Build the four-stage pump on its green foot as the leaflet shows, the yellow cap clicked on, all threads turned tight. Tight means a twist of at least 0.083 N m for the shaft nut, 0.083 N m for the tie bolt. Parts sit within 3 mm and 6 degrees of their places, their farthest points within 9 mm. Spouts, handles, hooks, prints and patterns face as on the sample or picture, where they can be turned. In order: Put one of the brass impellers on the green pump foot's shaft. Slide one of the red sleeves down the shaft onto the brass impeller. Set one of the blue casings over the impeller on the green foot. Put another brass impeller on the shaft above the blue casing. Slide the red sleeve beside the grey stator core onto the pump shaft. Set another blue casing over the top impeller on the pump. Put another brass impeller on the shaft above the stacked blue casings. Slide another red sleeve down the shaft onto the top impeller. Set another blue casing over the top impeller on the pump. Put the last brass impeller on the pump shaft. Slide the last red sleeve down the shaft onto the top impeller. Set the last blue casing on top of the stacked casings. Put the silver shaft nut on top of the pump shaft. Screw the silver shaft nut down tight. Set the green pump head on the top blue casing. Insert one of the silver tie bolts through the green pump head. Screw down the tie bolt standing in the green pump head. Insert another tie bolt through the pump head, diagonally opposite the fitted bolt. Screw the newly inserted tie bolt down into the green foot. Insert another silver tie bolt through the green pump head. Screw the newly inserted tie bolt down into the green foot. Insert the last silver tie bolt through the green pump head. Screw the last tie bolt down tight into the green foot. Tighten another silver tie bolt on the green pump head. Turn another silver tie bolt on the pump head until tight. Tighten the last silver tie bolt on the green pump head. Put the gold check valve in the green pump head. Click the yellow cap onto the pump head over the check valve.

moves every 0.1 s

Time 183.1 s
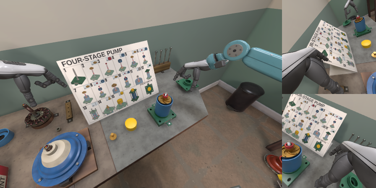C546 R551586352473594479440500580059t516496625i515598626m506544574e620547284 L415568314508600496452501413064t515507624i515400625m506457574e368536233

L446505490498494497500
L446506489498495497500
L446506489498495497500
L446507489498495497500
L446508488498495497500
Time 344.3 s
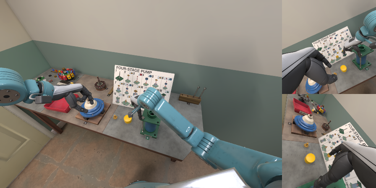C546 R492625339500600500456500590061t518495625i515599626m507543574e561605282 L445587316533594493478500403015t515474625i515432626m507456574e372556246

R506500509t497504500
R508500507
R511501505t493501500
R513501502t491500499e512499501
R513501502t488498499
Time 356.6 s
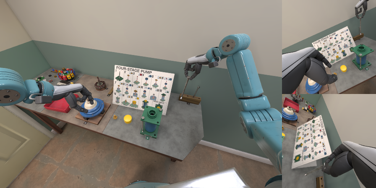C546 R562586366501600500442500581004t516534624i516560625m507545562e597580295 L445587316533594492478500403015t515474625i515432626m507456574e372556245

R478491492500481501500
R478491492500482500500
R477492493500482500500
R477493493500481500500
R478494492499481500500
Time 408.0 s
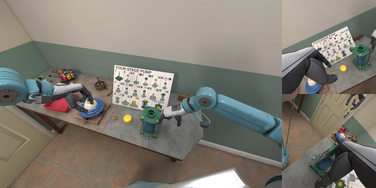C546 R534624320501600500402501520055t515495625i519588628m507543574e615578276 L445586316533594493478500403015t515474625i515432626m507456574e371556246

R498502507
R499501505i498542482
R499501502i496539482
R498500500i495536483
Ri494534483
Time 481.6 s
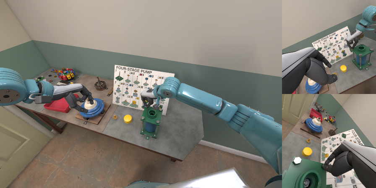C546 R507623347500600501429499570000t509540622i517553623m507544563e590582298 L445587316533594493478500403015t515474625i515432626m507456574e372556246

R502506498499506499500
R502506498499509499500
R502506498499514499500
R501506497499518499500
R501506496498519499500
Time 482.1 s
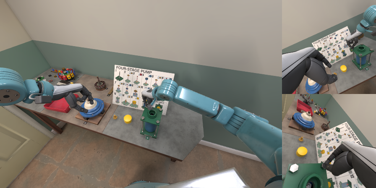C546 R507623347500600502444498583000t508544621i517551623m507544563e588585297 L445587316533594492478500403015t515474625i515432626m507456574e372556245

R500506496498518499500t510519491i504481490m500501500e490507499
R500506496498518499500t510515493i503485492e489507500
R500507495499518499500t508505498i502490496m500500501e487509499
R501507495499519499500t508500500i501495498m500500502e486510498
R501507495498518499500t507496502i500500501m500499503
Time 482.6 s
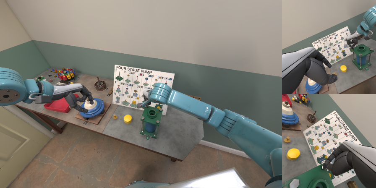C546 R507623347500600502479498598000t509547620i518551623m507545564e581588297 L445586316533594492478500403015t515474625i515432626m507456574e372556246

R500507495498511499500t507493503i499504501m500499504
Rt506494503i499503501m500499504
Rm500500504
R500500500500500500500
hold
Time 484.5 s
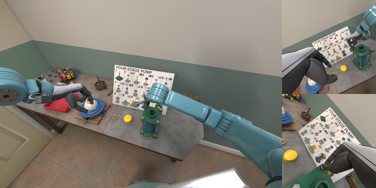C546 R507622347499600503486497599000t514542624i516553626m506543573e579589297 L445586316533594492478500403015t515474625i515432626m507456574e372556245

Rt501504499
R500502499t501501500i500497499
Rt501492500i499506500m500500501
R500503499499499499500t501485500i499514500m499500503
Rt501483500i499516500
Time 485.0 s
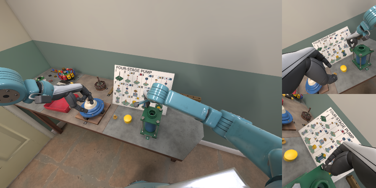C546 R507622347500600502485498599001t515536623i516560626m506543573e579589297 L445586316533594493478500403015t515474625i515432626m507456574e372556246

Rt500483501i499511500
Rt500492501
Rt500498500
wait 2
Rt500501500
hold
R500499500
R500501499499500500500
R500505497498500500500
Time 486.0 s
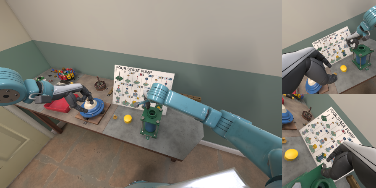C546 R507622347500600501485499599015t515526624i515568626m506543574e579589297 L445586316533594492478500403015t515474625i515432626m507456574e372556245

R500506497
hold
hold
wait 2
R500499500500498500500
R500499500500490501500
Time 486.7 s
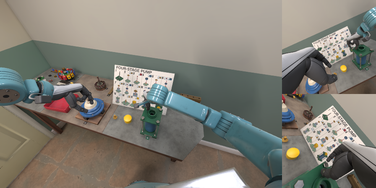C546 R507624346501600500484500599015t515526624i515568626m506543574e579590296 L445586316533594492478500403015t515474625i515432626m507456574e372556245

R500499500500481501500
R501500500500475500500
R500500500500476500500t500502500i500496499
R500501501500485500500t500504500i500494499
R500502501t500504500i500494500
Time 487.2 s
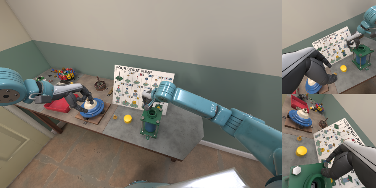C546 R507624346500600500451500587012t515527624i515565625m506543574e586586297 L445586316533594492478500403015t515474625i515432626m507456574e372556245

R500502500500499500500t500504500
Rt500504500i500496500
R500501500500502500500i501495500
R500501500500505500500t500504500i500498499
R500501500500510500500t500504500
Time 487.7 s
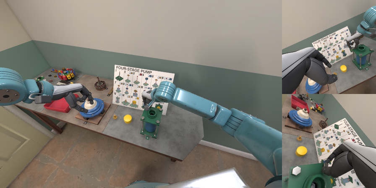C546 R507624346500600500453500588005t515532624i516561626m506543574e586586296 L445586316533594492478500403015t515474625i515432626m507456574e372556245

R500501499499514500500t500506498i501492497
R500501500500516500500t502517494i503480493m500500497
R500501500500516500500t504527488i506469486
R500501499500511500500t505530487i506469485
R501501499m501500497
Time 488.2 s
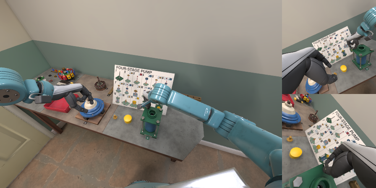C546 R507624346500600500476500597002t512534624i516559625m506543572e581590296 L445586316533594492478500403015t515474625i515432626m507456574e372556245

Rt507529487m501500497
Rm500500497
Rt508528487m500500497
R501502500500503500500
R501502500500508500500m500500497e495501502
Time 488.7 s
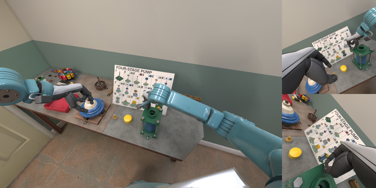C546 R507624346500600500478500597001t513535623i516559625m506544567e580590296 L445586316533594492478500403015t515474625i515432626m507456574e372556245

R501502500500512499500
R501502500500513499500m500500497
R501502499500510500500
R501502499500505500500t511528487m500501498
hold
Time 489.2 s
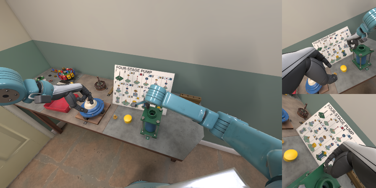C546 R507624346500600500494500600001t511535623i517559625m507544564e577591296 L445586316533594493478500403015t515474625i515432626m507456574e372556245

hold
R500500500500500500500
hold
Rt513528487m500501499
Rt506523490i505474487
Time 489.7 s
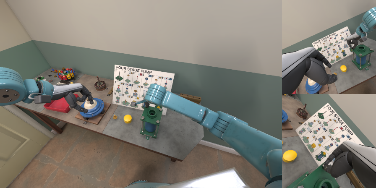C546 R507623347499600501495499600000t513539622i517555624m506545563e576591297 L445586316533594493478500403015t515474625i515432626m507456574e372556246

hold
hold
Rt505514495i503484492m500500502
Rt503498501i500501499m500498507
Rt503488502i499512501m500497509
Rt503486502i499514501m500499509
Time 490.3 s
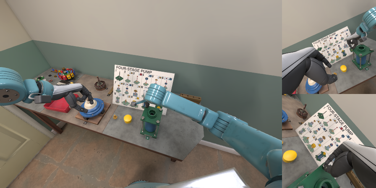C546 R507623347499600501495499600000t513538622i516556624m507543568e576591297 L445586316533594493478500403015t515474625i515432626m507456574e372556246

Rt503484503i498515502
Rt502486502i499507500m500500502
Rt501496501i500501500m500500502
R500498500t500499500
R501492500t500502500
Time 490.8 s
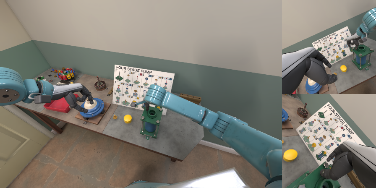C546 R507624346500600500495500600018t516523625i515569625m507543574e576591296 L445586316533594493478500403015t515474625i515432626m507456574e372556245

R501484500499499500500t500503500
R501478500499494500500
R502477500500490500500
R507485498500486500500t499501500
R513494496500484500500
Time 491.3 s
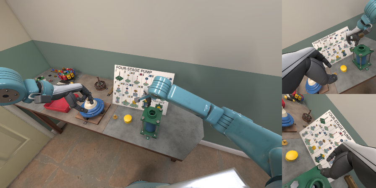C546 R509614346500600500482500598015t516526625i515568625m507543574e580587299 L445586316533594493478500403015t515474625i515432626m507456574e372556245

R517501494500483500500
R519505494500483500500
R519507494500483500500
R519507494500484500500
R519508494500485500500
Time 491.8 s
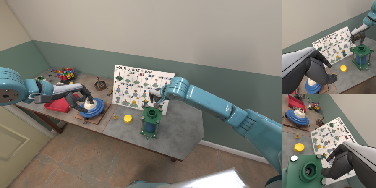C546 R518616343500600500453500588015t515526625i515568625m507543574e596583293 L445586316533594492478500403015t515474625i515432626m507456574e372556245

R517507495500487500500
R515507495499489500500
R512505496499490500500
R510504497500492500500
R508504498500491500500
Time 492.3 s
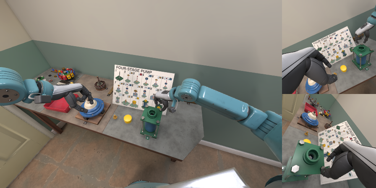C546 R525619341500600500436500577015t515526625i515568625m507543574e605579288 L445586316533594492478500403015t515474625i515432626m507456574e372556245

R504503498500482500500
R502501499500471500500e507483506
R500500500500461500500
R500499501499454500500
R500499501499449501500
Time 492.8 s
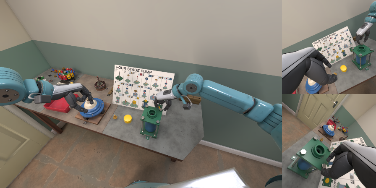C546 R527620340501600500405501531015t515526625i515568625m507543574e606573292 L445586316533594493478500403015t515474625i515432626m507456574e372556246

R499500500500446501500
R499500499500451501500
R499499499500460501500
R500499500500475500500
R500500500500489500500
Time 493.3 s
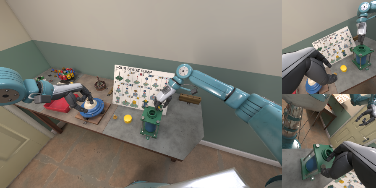C546 R527620340500600500410499457015t515526625i515568625m507543574e594573301 L445586316533594492478500403015t515474625i515432626m507456574e372556245

hold
hold
hold
R500504500501500499500t500502500i500497500
R501507500t500506499i500495499m500500499
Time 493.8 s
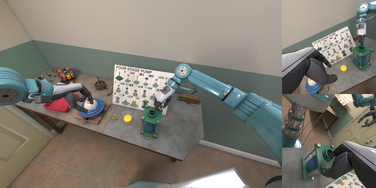C546 R527621340500600500411500455013t515527625i515567625m507543574e593573302 L445586316533594492478500403015t515474625i515432626m507456574e372556245

R500508500t500502500i500499500m499500500
R500508501t500505499i500496499m500500499
R500506501t501513496i501488497m500500498
R500503500t500504500i500497500m500500501
R500501500t500497501i500502501m500500501
R500501500t501508498i501494498m499500500
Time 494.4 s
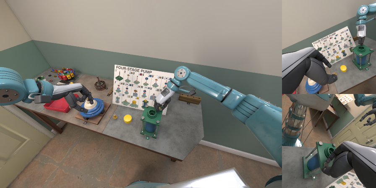C546 R527624340500600500411500455005t515532624i516562625m506543574e593574301 L445586316533594493478500403015t515474625i515432626m507456574e372556246

Rt502521492i503481493m500500497
Rt504529487i505473488
Rt503527488m500500497
Rt503528488i505474488m500500497
Rm500500497
R500501500500504500500m500500497
R500501500500511500500m500500497
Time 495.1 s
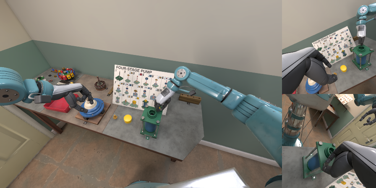C546 R527624340500600500410500457002t515534623i516559624m506543569e593574301 L445586316533594492478500403015t515474625i515432626m507456574e372556245

R500501500500517500500
R500501500500519500500m500500497
R500501500500520500500
R500501500500520500500
R500501500500519500500t505528487m500501498e514496491
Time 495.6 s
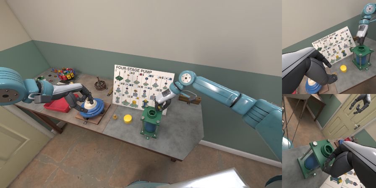C546 R527624340501600500401501485002t514535623i516559624m506544565e600575296 L445586316533594493478500403015t515474625i515432626m507456574e372556246

R500501500500519500500
R500501500500519500500
R500501500500519501500
R500501500500519501500
R500501500500519500500
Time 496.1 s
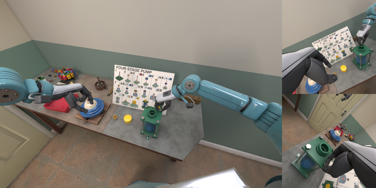C546 R527624340500600500403500523002t515535623i516559624m506545563e606573292 L445586316533594492478500403015t515474625i515432626m507456574e372556246

R500501500500519500500
R500501500500519500500
R500501500500520500500
R500501500500520500500
R500501500500519500500
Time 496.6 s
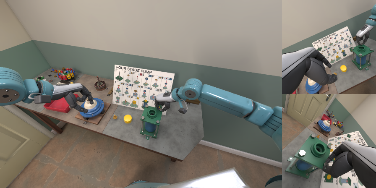C546 R527624340500600500417500556002t514535623i516560624m506545563e608574289 L445586316533594492478500403015t515474625i515432626m507456574e372556246

R500501500500519499500
R500501500500519499500
R500501500500520500500
R500501501500520500500
R500501501500519500500
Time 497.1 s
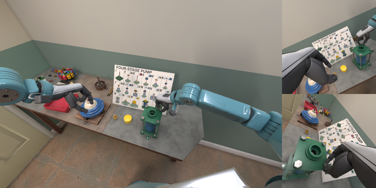C546 R527624340500600500441500581002t512535623i516559624m506545563e606579288 L445586316533594493478500403015t515474625i515432626m507456574e372556246

R500501501501516500500t508527488m500501499
R501501501501512500500
R501501501500508500500
R501501501500507499500t510528488
R501501501500507499500
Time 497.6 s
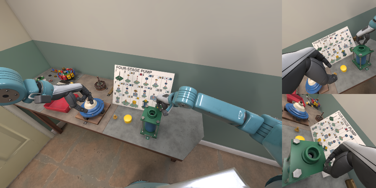C546 R527624340500600500459500591002t512535623i517559624m506546562e603582287 L445586316533594493478500403015t515474625i515432626m507456574e372556246

R500500500500498501500
hold
hold
hold
hold
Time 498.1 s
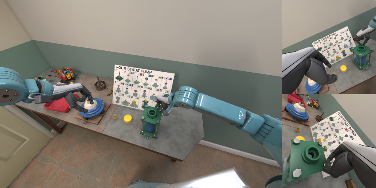C546 R527624340499600500457500590002t513535623i517559624m506546562e604582287 L445586316533594492478500403015t515474625i515432626m507456574e372556246

R500500501500508499500
R500501501500516499500t510528487i504475488
R500501500500520499500
R500501500500519500500
R500501500500512500500
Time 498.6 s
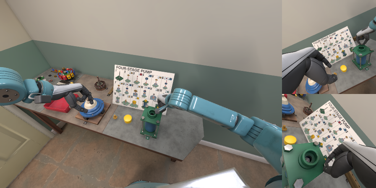C546 R527624340500600500482500598002t512535623i517559624m506546562e599586288 L445586316533594492478500403015t515474625i515432626m507456574e372556245

R500500500500505500500
Rt512528487
hold
hold
R500501500500507500500
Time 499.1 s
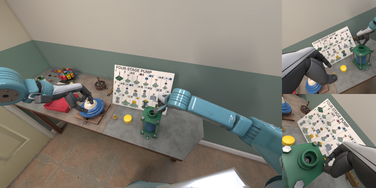C546 R527624340500600500485500599002t514535623i517559624m506546562e598587288 L445586316533594493478500403015t515474625i515432626m507456574e372556245

R500501500500515500500
R500501500500518500500
R500501500500517500500
R500500500500511500500t513528487
hold
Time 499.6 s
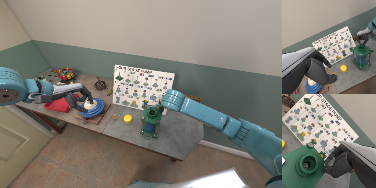C546 R527624340500600500510500600002t511535623i518559624m506546562e591591289 L445586316533594492478500403015t515474625i515432626m507456574e372556245

Rt515528487
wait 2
R501501500500501500500t509515495i501487495
Rt499500500i500499500
Rt500499500i500501500
Rt500499500i500501500
Rt501498500i500502500
Rt501498500i500502500
Rt501496500i500503500
Rt501496500i500503500
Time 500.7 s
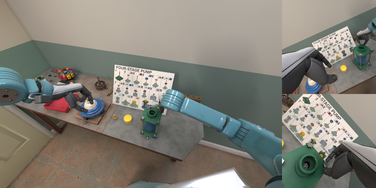C546 R527624340500600500511500599007t511532623i518564625m506546562e591591289 L445586316533594492478500403015t515474625i515432626m507456574e372556245

Rt501496500i500501500
Ri500499500
R501496500t500498500i500497500 L504502501500500501500
R503488500501500501500 L512507502501500502500
R512490500503500504500t501491501i499507501m500499505e518492495 L522512504501500504500
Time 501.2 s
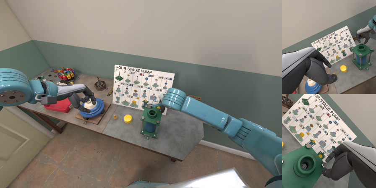C546 R528621340499600501511499599011t512528623i518563625m506546563e592591289 L449588316531595493478500403015t515474625i515432626m507456574e373557247

R524503498506500508500t502486501i498515500m500499506 L531517505501501505500
R535516497508500511500t503482501i498520500 L538521507502501506500
R539523496509500513500t502481501i498521500m500500506 L543525508502501507500
R538524495508500513500t501481500i499520500m500500505 L546526508502501508500
R534522496508500512500t500483500i499517500m500499505 L547527508502501508500
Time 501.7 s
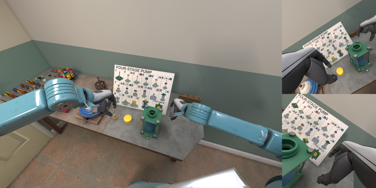C546 R545630339479597514512488599051t515502625i515592626m506544572e614583272 L469600321519598495476500403015t515474625i515432626m507456574e387565265

R529519497507500510500 L546527508502501508500
R523516497505500508500t501495500 L545526508502501507500e544512528
R516511498504500506500 L543524508503500507500e543510524
L540522507503500507500e542509520
L535520506502501506500
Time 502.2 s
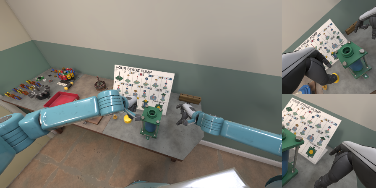C546 R553636339469593521514482597062t515495624i515599625m506543574e622576263 L491613325506600498475500403015t515474625i515432626m507456574e410572279

R500500500 L530517505501501505500
L524515504501501504500
R500500500 L520512503502500503500
L514508503
hold
